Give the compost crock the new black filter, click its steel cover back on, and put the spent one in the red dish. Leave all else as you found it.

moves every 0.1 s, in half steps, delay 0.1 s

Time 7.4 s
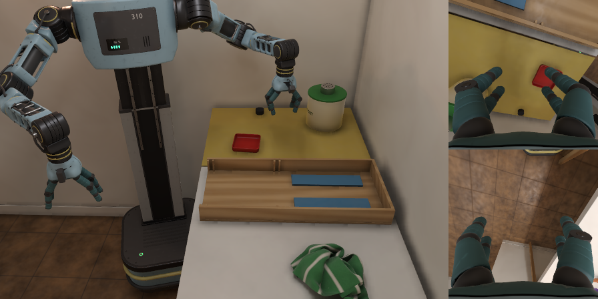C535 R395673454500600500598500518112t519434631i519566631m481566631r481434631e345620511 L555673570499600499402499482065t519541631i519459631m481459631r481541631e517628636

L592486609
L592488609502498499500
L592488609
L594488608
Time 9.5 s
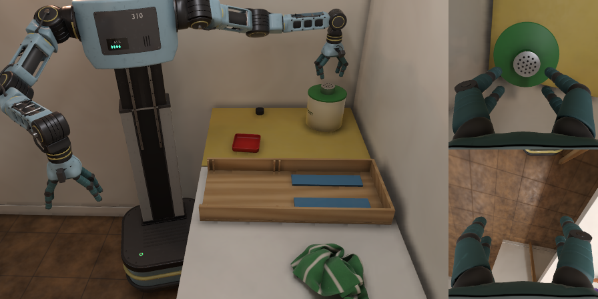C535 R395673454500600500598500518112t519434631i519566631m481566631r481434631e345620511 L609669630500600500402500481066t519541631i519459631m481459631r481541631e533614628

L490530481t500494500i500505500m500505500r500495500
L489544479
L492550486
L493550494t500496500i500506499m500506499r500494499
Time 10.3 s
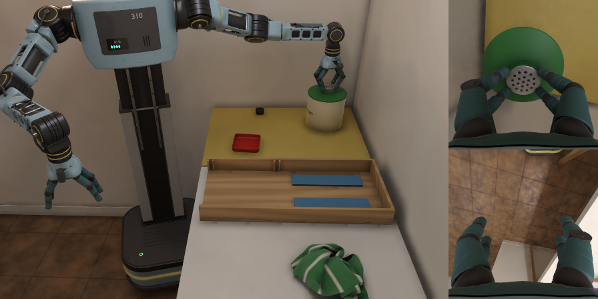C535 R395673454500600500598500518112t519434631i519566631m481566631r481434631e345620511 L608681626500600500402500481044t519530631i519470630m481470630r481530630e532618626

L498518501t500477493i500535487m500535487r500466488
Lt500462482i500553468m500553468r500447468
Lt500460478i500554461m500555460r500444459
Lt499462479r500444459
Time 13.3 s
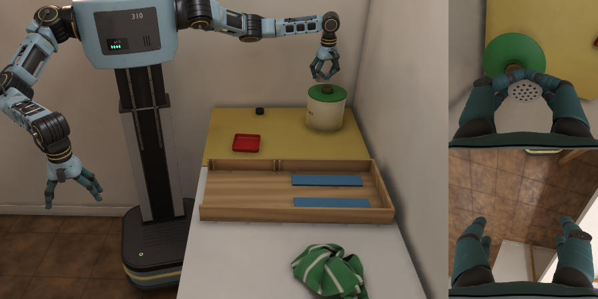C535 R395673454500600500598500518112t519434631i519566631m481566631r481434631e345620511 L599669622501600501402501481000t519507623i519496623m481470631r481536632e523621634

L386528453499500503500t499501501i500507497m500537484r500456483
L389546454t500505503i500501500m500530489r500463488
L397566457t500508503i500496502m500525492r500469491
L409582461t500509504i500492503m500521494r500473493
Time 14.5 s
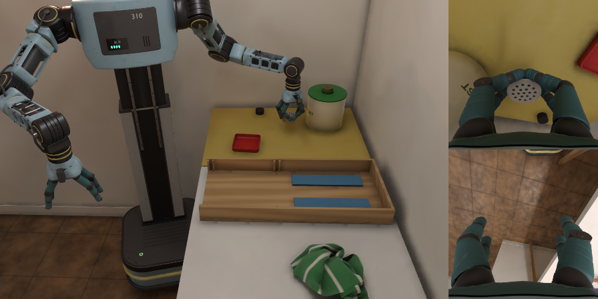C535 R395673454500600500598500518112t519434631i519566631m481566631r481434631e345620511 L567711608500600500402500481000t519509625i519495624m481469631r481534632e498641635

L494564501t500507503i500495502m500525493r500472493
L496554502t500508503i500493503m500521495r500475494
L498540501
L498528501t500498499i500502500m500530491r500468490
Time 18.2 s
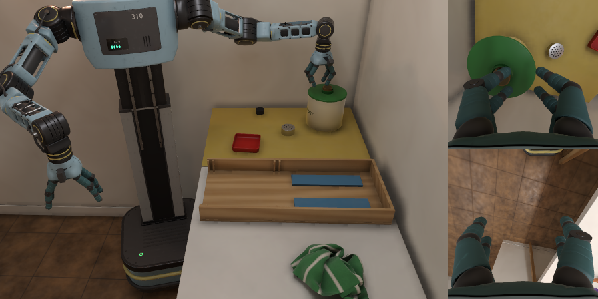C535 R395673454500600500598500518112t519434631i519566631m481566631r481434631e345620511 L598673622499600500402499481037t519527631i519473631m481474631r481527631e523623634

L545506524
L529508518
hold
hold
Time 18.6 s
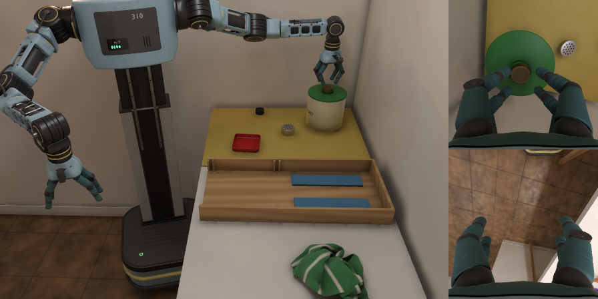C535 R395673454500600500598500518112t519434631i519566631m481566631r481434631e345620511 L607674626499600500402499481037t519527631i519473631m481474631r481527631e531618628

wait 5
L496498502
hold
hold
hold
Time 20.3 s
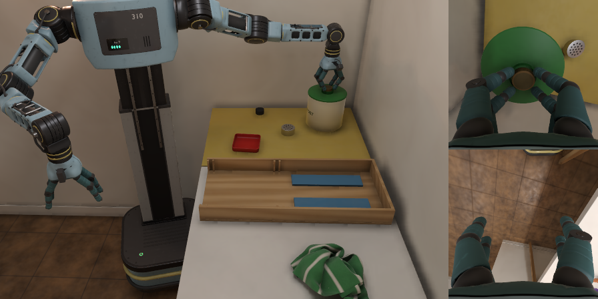C535 R395673454500600500598500518112t519434631i519566631m481566631r481434631e345620511 L608682626500600500402500481030t519524631i519477631m481478630r481523631e532619626

hold
Lt500494500i500505500m500504500r500495500
hold
Lt500494500m500505500
Lt500494500i500505500m500505500r500495500
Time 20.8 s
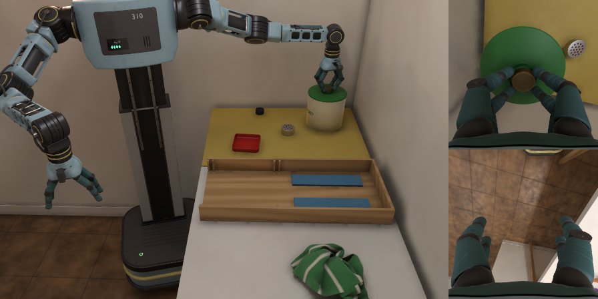C535 R395673454500600500598500518112t519434631i519566631m481566631r481434631e345620511 L608682626500600500402500481024t519520631i519480631m481479631r481520631e532619626

Lt500497500i500501500m500501500r500499500
Lt500495497i500508497m500507497r500492497
Lt500490495i500516494m500515494r500485494
Lt500487494i500521491m500520492r500480492
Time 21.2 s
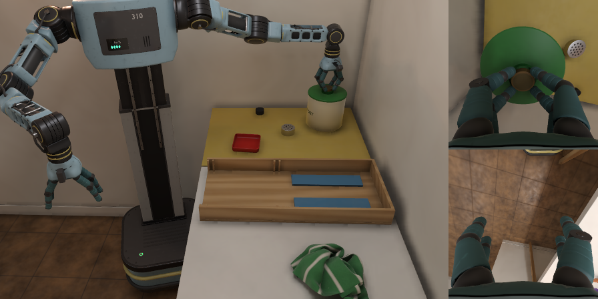C535 R395673454500600500598500518112t519434631i519566631m481566631r481434631e345620511 L608682626500600500402500481020t519517631i519482631m481481631r481518631e532619626

hold
Li500518493
Lt499490497i500517493
hold
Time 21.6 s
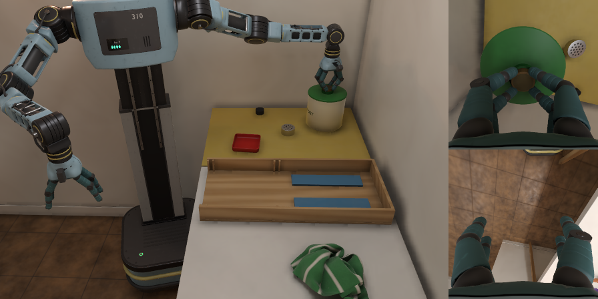C535 R395673454500600500598500518112t519434631i519566631m481566631r481434631e345620511 L608682626500600500402500481015t519515630i519484630m481482630r481517631e532619626

hold
L496476502
L496454502
L494442501
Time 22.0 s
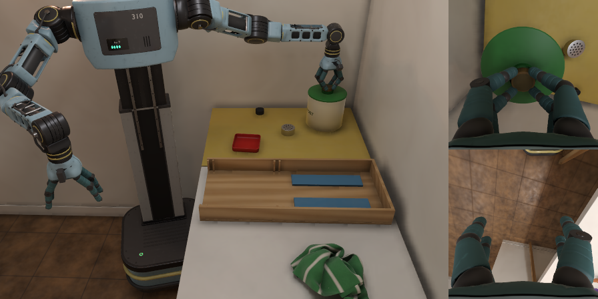C535 R395673454500600500598500518112t519434631i519566631m481566631r481434631e345620511 L608679626500600500402500481015t519515630i519484630m481482630r481517631e531619627

L488442498
L472458490498500501500e478500529
L451474482
L424494469
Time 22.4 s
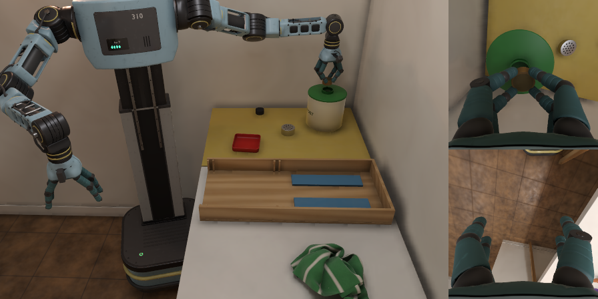C535 R395673454500600500598500518112t519434631i519566631m481566631r481434631e345620511 L604671625500600500402500481015t519515630i519484630m481482630r481517631e528619631

L403508461
L387522455
L378530450
L375538447
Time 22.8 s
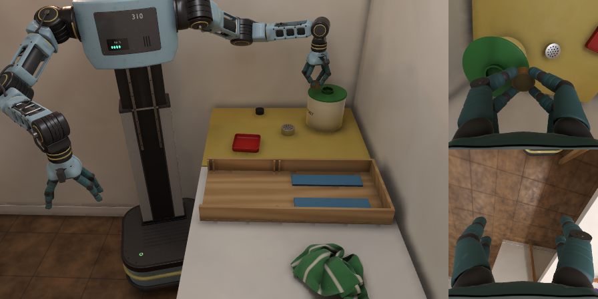C535 R395673454500600500598500518112t519434631i519566631m481566631r481434631e345620511 L588674618501600500402501481015t519515630i519484630m481482630r481517631e514627638

L375542447
L375544447
L375546447e408530513
L375550447e409524511
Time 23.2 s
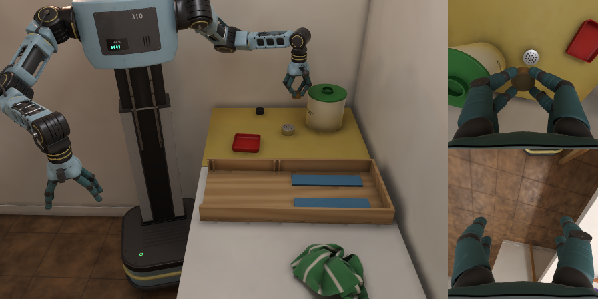C535 R395673454500600500598500518112t519434631i519566631m481566631r481434631e345620511 L568681609501600500402501481015t519515630i519484630m481482630r481517631e498634641

L375552447
L378554448
L380554447498500501500
L380558449
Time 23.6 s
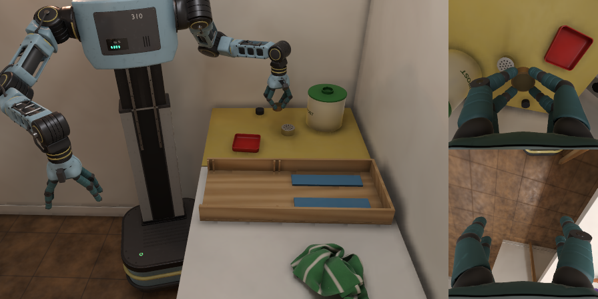C535 R395673454500600500598500518112t519434631i519566631m481566631r481434631e345620511 L548690600501600500402501481015t519515630i519484630m481482630r481517631e483637642

L386558451
L393558454
L405556460
L420552467
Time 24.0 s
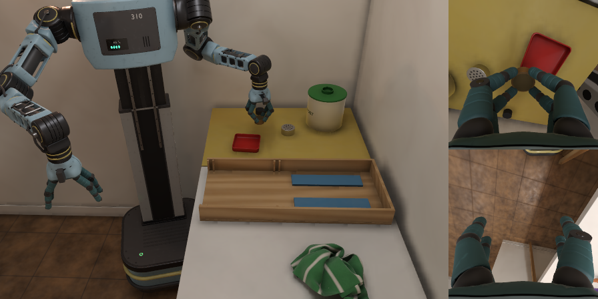C535 R395673454500600500598500518112t519434631i519566631m481566631r481434631e345620511 L530700592501600500402501481015t519515630i519484630m481482630r481517631e470638640

L436548473
L453544481
L468538487
L482524494
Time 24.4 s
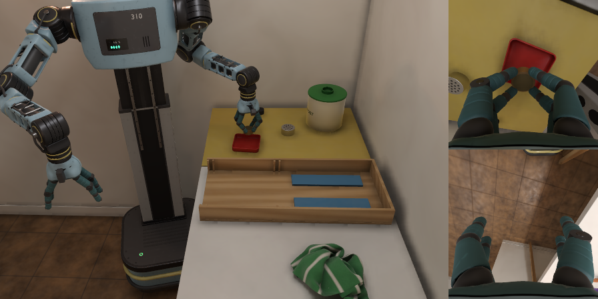C535 R395673454500600500598500518112t519434631i519566631m481566631r481434631e345620511 L521708588500600500402500481015t519515630i519484630m481482630r481517631e464639638

hold
hold
hold
Lt499491497r500481492
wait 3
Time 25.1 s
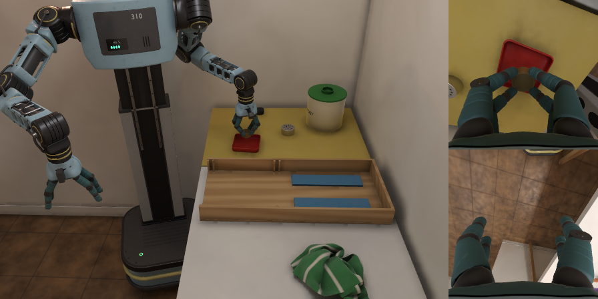C535 R395673454500600500598500518112t519434631i519566631m481566631r481434631e345620511 L520709588500600500402500481016t519516630i519484630m481482630r481517630e464639638

L501500502
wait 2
L502514506
L504528509
L504540509
L503542507
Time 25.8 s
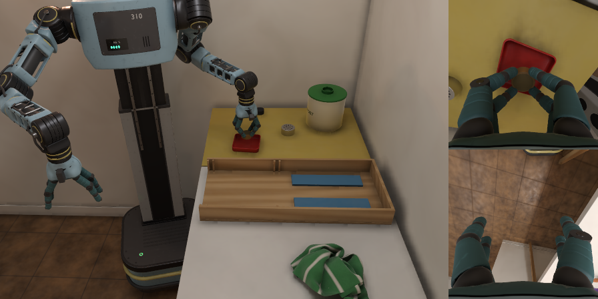C535 R395673454500600500598500518112t519434631i519566631m481566631r481434631e345620511 L521713589500600500402500481016t519516630i519484630m481482630r481517630e464640637

L502540504
L499534503500502500500
L498528501
L498522501
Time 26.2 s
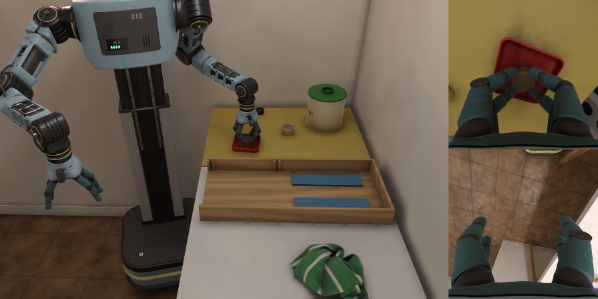C535 R395673454500600500598500518112t519434631i519566631m481566631r481434631e345620511 L521719589500600500402500482016t519516630i519484630m481482630r481517630e465641636

L500514500500500500500
L501506502
hold
hold
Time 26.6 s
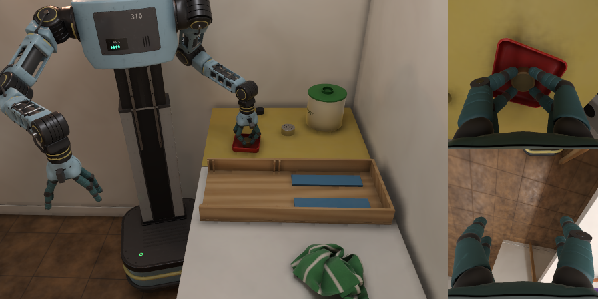C535 R395673454500600500598500518112t519434631i519566631m481566631r481434631e345620511 L521721589500600500402500482016t519516630i519483630m481482630r481518631e465642636

Lt500495498i500508497m500510496r500490496
Lt499500500i500501500m500499500r500500499
Lt500502500i500498500m500498500r500502500
Lt500504500i500496500m500496500r500504500
Lt500504500i500496500
Lm500497500r500503500
Lt500502500
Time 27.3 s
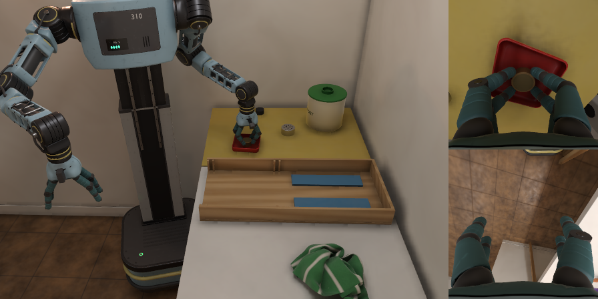C535 R395673454500600500598500518112t519434631i519566631m481566631r481434631e345620511 L521721589500600500402500482024t519520630i519480630m481478630r481522631e465642636

Lt500502500i500498500m500499500
L498490501t500502500
L498472501
L501458506t500508501i500492501m500493501r500507501
L504456514500498500500
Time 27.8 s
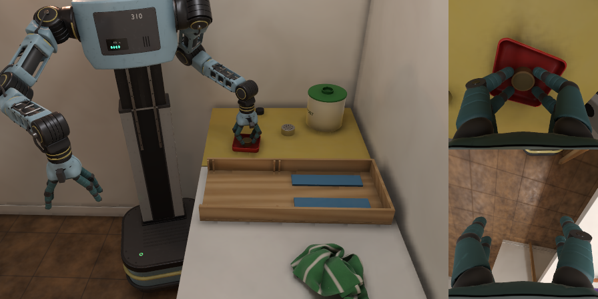C535 R395673454500600500598500518112t519434631i519566631m481566631r481434631e345620511 L521719589500600500402500482029t519522630i519478631m481477630r481523631e465641636

L507462532500496500500
L515472555500494500500i500497500r500503500e497472528
L520480576500492500500
L526484597500490500500
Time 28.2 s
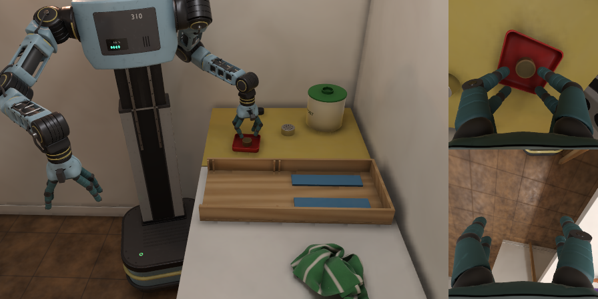C535 R395673454500600500598500518112t519434631i519566631m481566631r481434631e345620511 L522712595500600500402500479043t519530631i519471631m481471631r481529631e463637640

L531488613500488500500
L533490623500486500500
L535492627500484500500e492476517
L535496627500484500500e489488505
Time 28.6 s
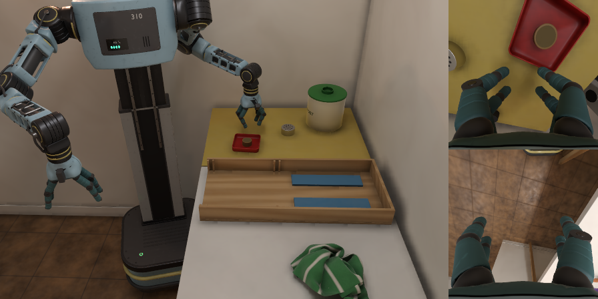C535 R395673454500600500598500518112t519434631i519566631m481566631r481434631e345620511 L527710613500600500404499472043t519530631i519470631m481471631r481530631e462630645

L534498625502484499500e496496502
L531502624502484499500e499506494
L531504617502486499500e509508496
L527506608502488499500e511516491
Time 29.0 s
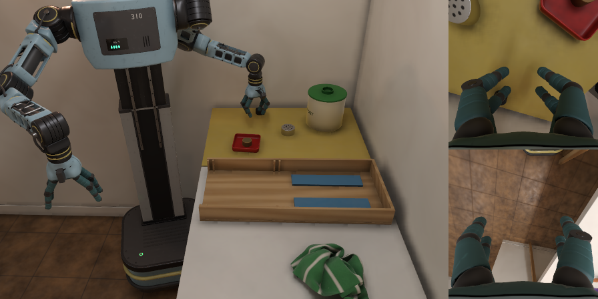C535 R395673454500600500598500518112t519434631i519566631m481566631r481434631e345620511 L532710631500600500406499465043t519530631i519470631m481471631r481530631e462630645

L523508595500490500500e516518491
L519510579500492500500
L516514563502494499500
L512516549502494499500
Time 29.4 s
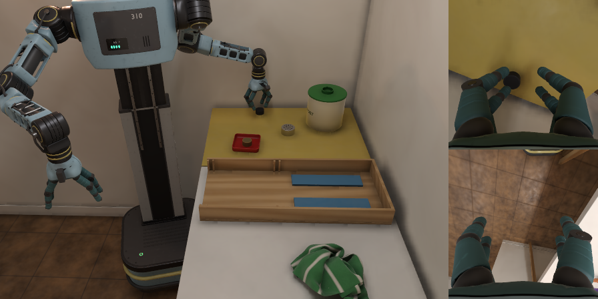C535 R395673454500600500598500518112t519434631i519566631m481566631r481434631e345620511 L537712649499600499409499458043t519530631i519470631m481470631r481530631e465633644

L507516532
hold
hold
hold
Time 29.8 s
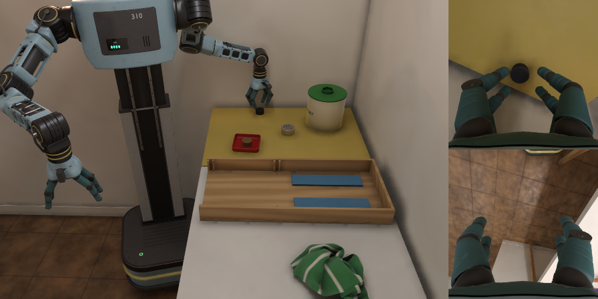C535 R395673454500600500598500518112t519434631i519566631m481566631r481434631e345620511 L538714654499600500410499456043t519530631i519470631m481470631r481530631e467633644

hold
L502512506
L507524510t500495500i500505500m500505500r500495500
L507532510501500497500t500496499i500506499m500506499r500494499
L505534507t500495500i500505500m500505500r500495500
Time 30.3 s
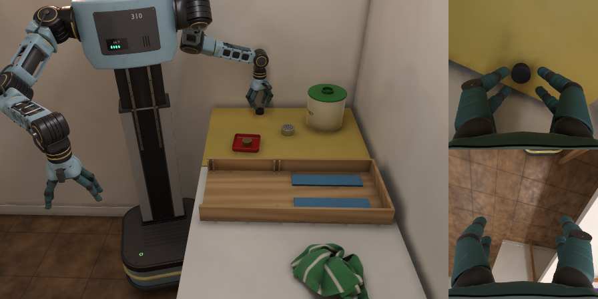C535 R395673454500600500598500518112t519434631i519566631m481566631r481434631e345620511 L539715655500600500410500457042t519529631i519471631m481471631r481529631e468634644

L502530504t500495498i500507498m500508498r500493498
L498524501t500499500i500501500m500501500r500499500
L498516501
Lr500502501
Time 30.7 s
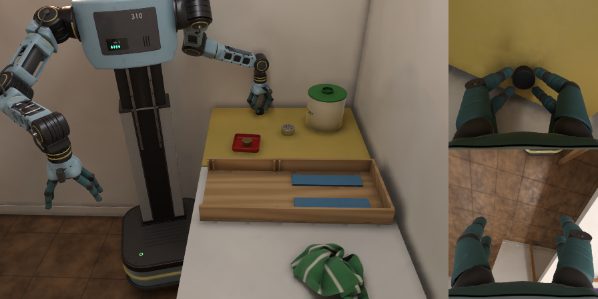C535 R395673454500600500598500518112t519434631i519566631m481566631r481434631e345620511 L539721655501600500410501456029t519523630i519477630m481478630r481523630e470636643

hold
Lt500495500i500505500m500504500r500495500
Lt500490500i500509500r500490500
Lt500493500i500504500m500505500r500495500
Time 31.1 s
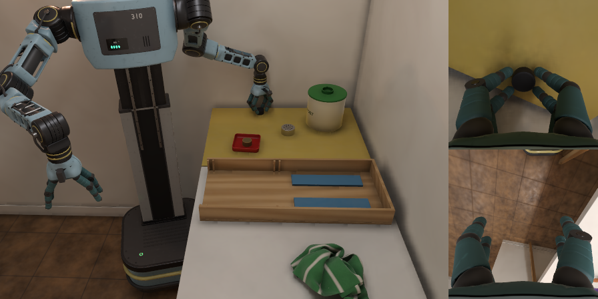C535 R395673454500600500598500518112t519434631i519566631m481566631r481434631e345620511 L539722655501600500410501456028t519522631i519478631m481478631r481522631e470636643

Lt500495500i500504500m500505500r500495500
Lt500499500i500502500m500501500r500498500
Lt500495498i500510497m500508497r500491497
Lt500490496i500517494m500515494r500484494
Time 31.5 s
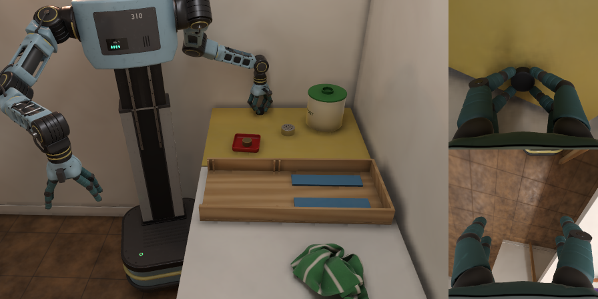C535 R395673454500600500598500518112t519434631i519566631m481566631r481434631e345620511 L539722655501600500410501456021t519517631i519481631m481480631r481518631e470636643

Lt500487494i500521491m500519492r500480491
Lt500488495i500519492
hold
Lt499490496
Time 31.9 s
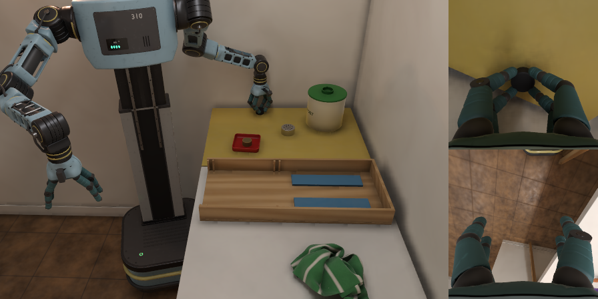C535 R395673454500600500598500518112t519434631i519566631m481566631r481434631e345620511 L539722655501600500410501456016t519515630i519483631m481482630r481516630e470636643

hold
Li500519492
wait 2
L502480499
L509458496500502500500
L524438490500504500500e504490509
L542426482e516500502
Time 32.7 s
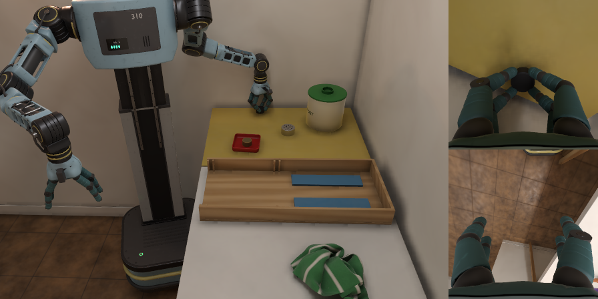C535 R395673454500600500598500518112t519434631i519566631m481566631r481434631e345620511 L540718655501600500410501457016t519515630i519483631m481482630r481516630e470635644

L560416477500506500500e534502503
L573410471498508501500
L583406465498510501500e563500506
L586404463500510500500e572502500
